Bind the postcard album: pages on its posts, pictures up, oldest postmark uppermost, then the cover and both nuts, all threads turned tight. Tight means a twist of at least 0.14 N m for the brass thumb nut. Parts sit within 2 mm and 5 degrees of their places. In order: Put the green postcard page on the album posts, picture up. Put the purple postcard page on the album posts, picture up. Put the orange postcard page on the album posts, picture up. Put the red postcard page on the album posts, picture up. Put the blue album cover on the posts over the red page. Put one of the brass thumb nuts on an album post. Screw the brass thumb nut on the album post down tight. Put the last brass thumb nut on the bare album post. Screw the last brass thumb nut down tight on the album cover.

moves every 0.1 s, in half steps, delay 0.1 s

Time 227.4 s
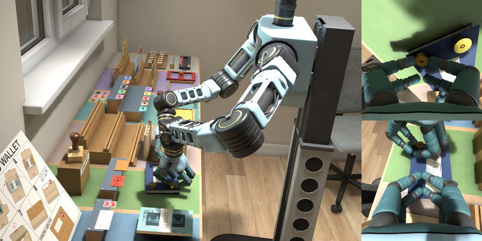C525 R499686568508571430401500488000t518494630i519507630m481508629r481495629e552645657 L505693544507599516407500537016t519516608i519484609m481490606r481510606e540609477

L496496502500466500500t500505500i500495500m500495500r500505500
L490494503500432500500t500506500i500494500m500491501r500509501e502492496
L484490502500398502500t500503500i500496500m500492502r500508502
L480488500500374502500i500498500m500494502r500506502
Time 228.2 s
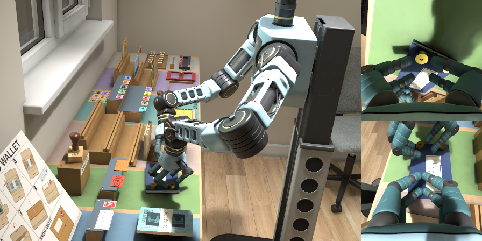C525 R499686568508571430401500488000t518494630i519507630m481508629r481495629e552645657 L500691544492599514414500449028t519522609i519478609m481479608r481521608e542609475

L490498481500352502500
L495498477500352502500
L499498478500352502500
L505500476500352502500
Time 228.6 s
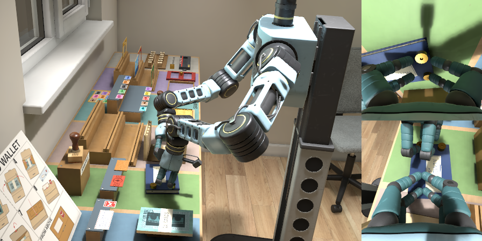C525 R499686568508571430401500488000t518494630i519507630m481508629r481495629e552645657 L498691539483599501491500400027t519522609i519479609m481479609r481521609e543612476

L510500479500352502500
L514500480500352502500e494522513
L518498484500352500500
L522498486500352500500
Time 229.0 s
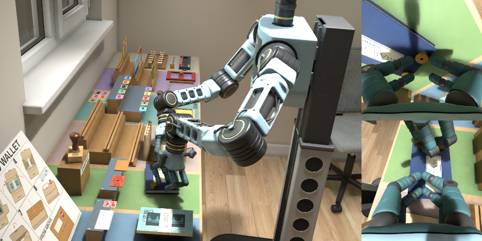C525 R499686568508571430401500488000t518494630i519507630m481508629r481495629e552645657 L499691536486598489561500421027t519522609i519479609m481479609r481521609e543616478

Rr500503500 L525498493500354500500
L527498497498354500500
L526500503498354500500
L525500507498352500500
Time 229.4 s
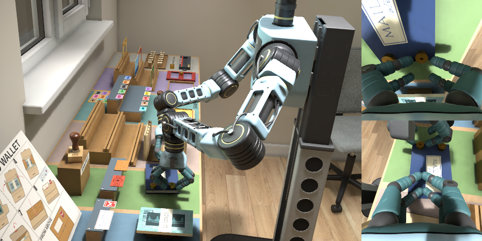C525 R499686568508571430401500488000t518494630i519507630m481509630r481496630e552645657 L503691534501599483600500503027t519522609i519479609m481479609r481521609e543620480

Rr500502499 L523500513500352502500
L520500516500352502500e513516506
L518500520500354500500
L513500524500354500500
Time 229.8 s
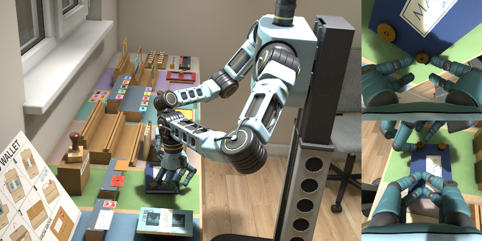C525 R499686568508571430401500488000t518494630i519507630m481509630r481496630e552645657 L507691535512599488571500570027t519522609i519479609m481479609r481521609e545624482

L507502525500352500500
L503506525498354500500
L499508524500366500500
L498508520500386500500
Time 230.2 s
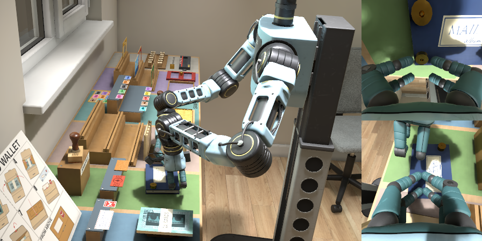C525 R499686568508571430401500488000t518494630i519507630m481509630r481495630e552645657 L508692540517599502485500599027t519522609i519479609m481479609r481521609e549627482

L497506512500424500500
hold
hold
Rm500497499 Lt500500501
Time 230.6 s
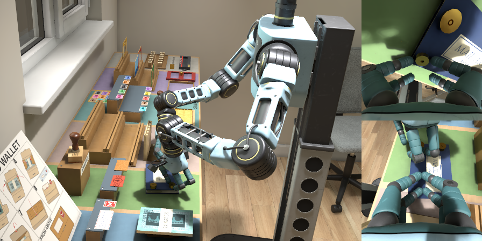C525 R499686568508571430401500488000t518494630i519507630m481509630r481495630e552645657 L508693542515598509446500584027t519522608i519479609m481479609r481521609e553629483

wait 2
Lt500496500i500505500m500505500r500496500
Lt500495500
Lm500505500r500496500
Lt500496500i500504500m500504500r500496500
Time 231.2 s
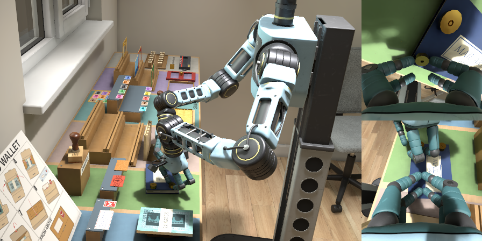C525 R499686568508571430401500488000t518494630i519507630m481509630r481495630e552645657 L508693542514599509445500584021t519518608i519482609m481482609r481519609e553629483

Lt500499500i500502499m500502499r500499500
Lt500497498i500506496m500505496r500495497
Lt500494495i500510493m500508493r500492494
Lt500493495i500511493m500509494r500491494
Rr500503499 L502498498500516500500t500493496i500511494m500507496r500493496
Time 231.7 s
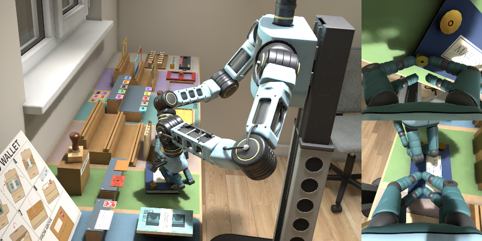C525 R499686568508571430401500488000t518494630i519507630m481509630r481495630e552645657 L508693542514599509445500584017t519517608i519484608m481486607r481515607e553629483

L505498494500548500500m500504499
L507498489500586500500t500494497i500508495m500500501r500500501
L506498483500616500500t500496499i500505498m500496504r500504504
L502498478500634500500t500498500i500503499m500494504r500506504
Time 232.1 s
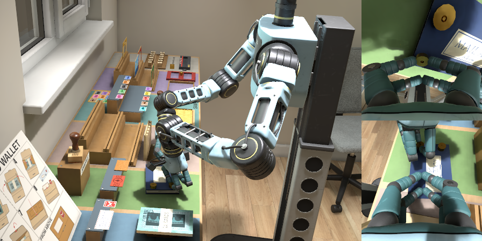C525 R499686568508571430401500488000t518494630i519507630m481509630r481495630e552645657 L508693541516599506465500594015t519516608i519485608m481494603r481508603e551628483

L499498478500642500500t500497499i500504498m500496503r500504503
L495500477500646500500r500502501
L490500481500646500500t500495497i500507496m500502499r500498499
L486500482498648498500t500494497i500508495m500503498r500497498
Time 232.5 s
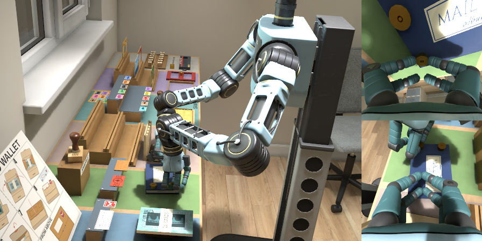C525 R499686568508571430401500488000t518494630i519507630m481509630r481495630e552645657 L508693537515599493542500591016t519516609i519484609m481489607r481512607e547626482

L481500486498648498500t500494496i500509494m500504497r500496497
L479500492498648500500
L476500495500648500500t500495497i500509495m500501499r500499499
L478498501500648500500i500508495
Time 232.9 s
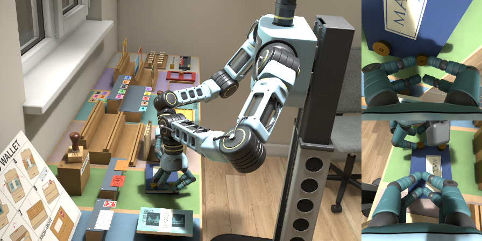C525 R499686568508571430401500488000t518494630i519507630m481509630r481495630e552645657 L504693534505598483596500529015t519516608i519485608m481492604r481509604e544623482

L477498505500646500500i500508496m500499501r500501501
L479498512498646500500i500507496
L482500516498648500500t500496498
L486500520498648500500m500498501r500502501e494470485
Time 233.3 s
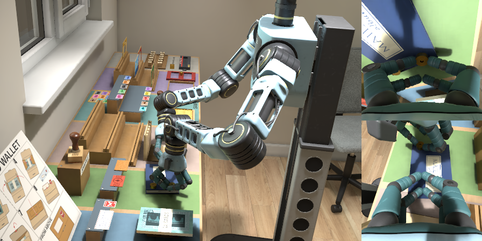C525 R499686568508571430401500488000t518494630i519507630m481509630r481496630e552645657 L500693535490598485585500447015t519516608i519485608m481492605r481509605e544619480

L489500523500648500500m500499501
L495500526500648500500
L499500526500648500500r500499500
L505500525500646500500t500495497m500501499
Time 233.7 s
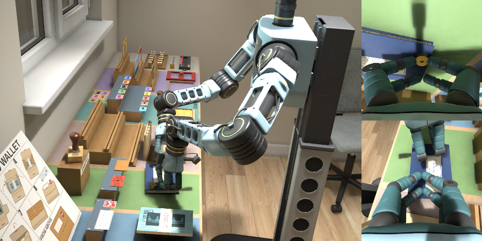C525 R499686568508571430401500488000t518494630i519507630m481509630r481496630e552645657 L498693538483598495527500404015t519516608i519485608m481491605r481510605e543614477

L509500523500646500500i500508496
L514500522500648500500
L518500518500648500500
L522500515500648500500
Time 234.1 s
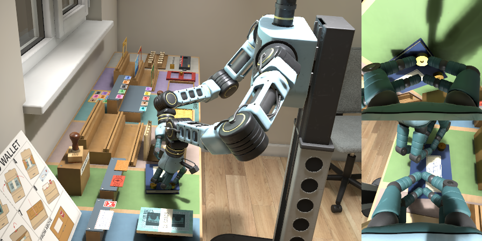C525 R499686568508571430401500488000t518494630i519507630m481509630r481496630e552645657 L499693542487599511437500422015t519516608i519485608m481492605r481509605e543611476

L525498511500648502500
L524500505500640502500
L522500501500628500500
L518500498500598500500t500496498i500507497m500499501r500501501
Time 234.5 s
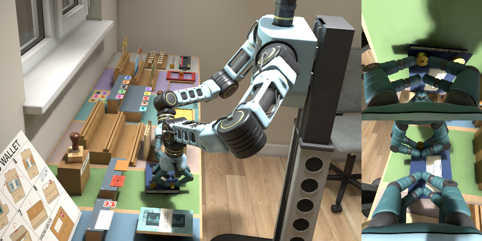C525 R499686568508571430401500488000t518494630i519507630m481509630r481495630e552645657 L503693544499599517400500494015t519516608i519485608m481492605r481509605e541609476

L510498499502558500500
hold
L502500500500508500500
hold
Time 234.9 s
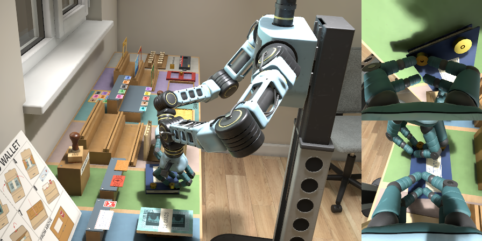C525 R499686568508571430401500488000t518494630i519507630m481509630r481496630e552645657 L505693544506599516407500536015t519516609i519485609m481491605r481510606e540609476

Li500506496
Lt500497498i500505497
L502500502500502500500t500499499i500502499
Lt500501500i500499500m500499500r500501500
Lt500503500i500497500m500497500r500503500
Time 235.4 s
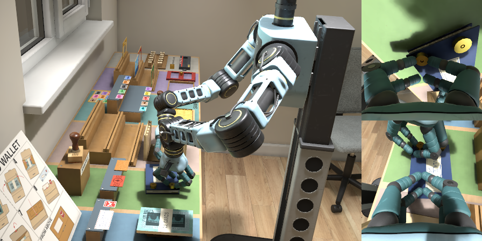C525 R499686568508571430401500488000t518494630i519507630m481509630r481496630e552645657 L505693544506599516407500537016t519516609i519484609m481491605r481510606e540609477

L500498502500494500500t500505500i500495500m500494500r500506500
L496496504500466500500t500506500i500494500m500490502r500509502
L490494503500432500500t500505500i500494500r500508502
L484490502500398500500t500501500i500498500m500493502r500506502e509492493
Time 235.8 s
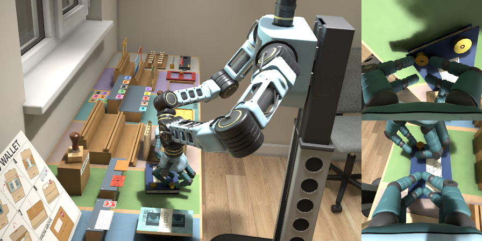C525 R499686568508571430401500488000t518494630i519507630m481509630r481496630e552645657 L505693544506599516406500535023t519520609i519481609m481487606r481514606e540609476

L480490500500374502500m500496502
L478492496500360502500r500502501
L481496492500354502500
L483498488502354502500
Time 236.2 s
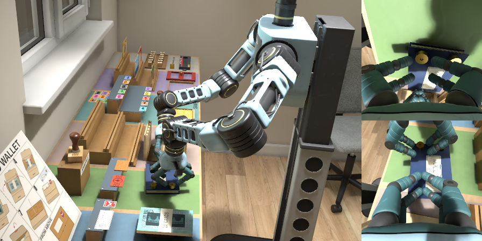C525 R499686568508571430401500488000t518494630i519507630m481509630r481496630e552645657 L501691544494599515405500468028t519522609i519478609m481479608r481521608e542609475

Rm500496499 L486498484502352502500
L488498481502352500500
L495498477500352500500
L499498478500352500500
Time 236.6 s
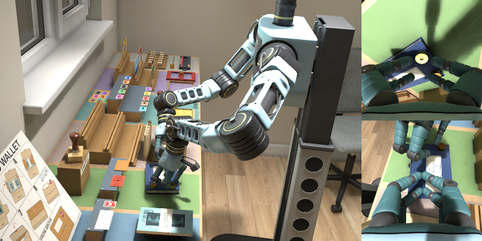C525 R499686568508571430401500488000t518494630i519507630m481509630r481495630e552645657 L498691541484599507461500408028t519522609i519478609m481479609r481521609e543611476

L505498476500352502500e494522513
L510500479500352502500e492522513
Rm500497499 L514500480498352502500
L518500484500354500500
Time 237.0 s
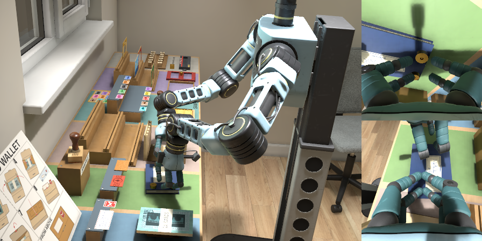C525 R499686568508571430401500488000t518494630i519507630m481508630r481495630e552645657 L498691537484598493543500410028t519522609i519478609m481479609r481521609e543614477

L522500486500354500500
L525498491500352500500
L527498497498352500500
L526498503498352500500
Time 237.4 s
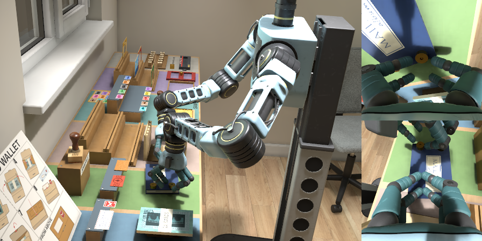C525 R499686568508571430401500488000t518494630i519507630m481508630r481495630e552645657 L502691534495599484596500472028t519522609i519478609m481479609r481521609e543619480

L525500509498354500500
L525500513500354500500e509518507
L520500516500354502500
L518500520500352502500
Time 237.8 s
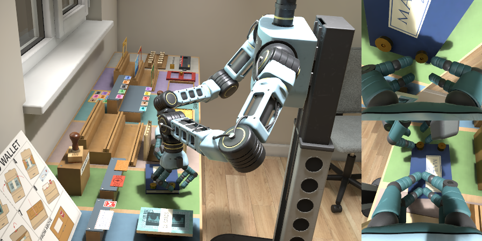C525 R499686568508571430401500488000t518494630i519507630m481508630r481495630e552645657 L505691534508598485590500544028t519522609i519478609m481479609r481521609e544623482

L511498523500352500500
L507502525500352500500
L503506525500356500500
L499508522500368500500
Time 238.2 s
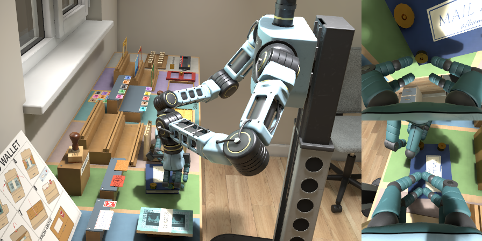C525 R499686568508571430401500488000t518494630i519507630m481508630r481495630e552645657 L508691538517599497516500599028t519522609i519478609m481479609r481521609e548626482

L496508520500386500500
L496506514500424500500e523520509
L499504508500460500500
hold
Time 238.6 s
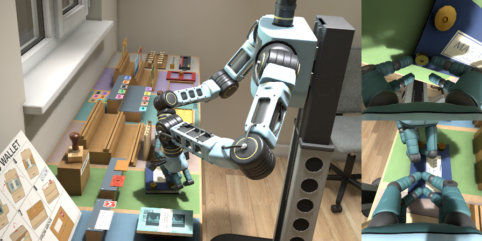C525 R499686568508571430401500488000t518494630i519507630m481508630r481495630e552645657 L508693542515599509451500587028t519522609i519478609m481479609r481521609e552629482

Lt500499501
hold
hold
Lt500495500i500505500m500505500r500495500
hold
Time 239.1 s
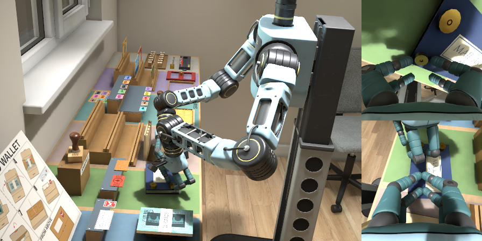C525 R499686568508571430401500488000t518494630i519507630m481508630r481495630e552645657 L507693542514599510445500584027t519521609i519478609m481479609r481521609e553630483

Lt500495500
Lt500496500i500505500m500504500r500496500
Lt500499499i500502499m500502499r500498499
L502500500t500497497i500507496m500505496r500495496
Lt500494495i500510493m500508494r500492494
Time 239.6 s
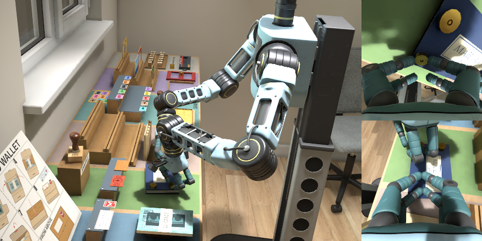C525 R499686568508571430401500488000t518494630i519507630m481508630r481495630e552645657 L508693542514599509445500584018t519516609i519482609m481485608r481515608e553630483

Li500510493m500508494r500492494
L502498498500516500500t500493496i500510494m500507497r500493497
L505498493500548500500t500493496
L506498487498586500500t500492497i500510495
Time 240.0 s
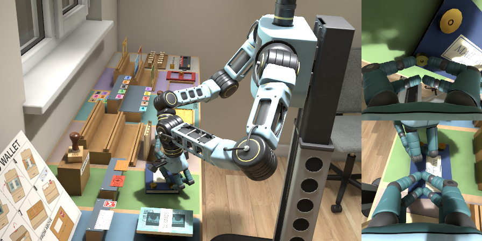C525 R499686568508571430401500488000t518494630i519507630m481508630r481495630e552645657 L508693542514599509447500585016t519516607i519484608m481493603r481508603e553630483

L506498481498616500500t500493497m500501501r500499501
L502498478500634500500t500494497i500509495m500500501r500500501
L499500478500642500500t500497499i500505498m500496503r500504503
L493498477500646498500
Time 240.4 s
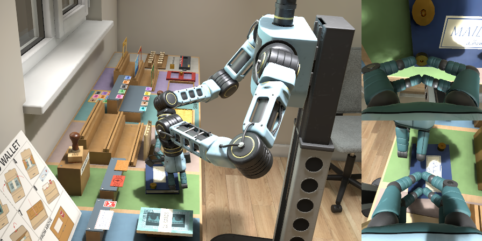C525 R499686568508571430401500488000t518494630i519507630m481508630r481495630e552645657 L508693539517599499502501600015t519515608i519484608m481493604r481507604e549628483

L488498479500648498500i500504498m500496502r500504502
L484500482498648498500
L481500486500646500500i500505497m500499500r500501500
Rr500502499 L479500492500646500500i500506496m500501499r500499499
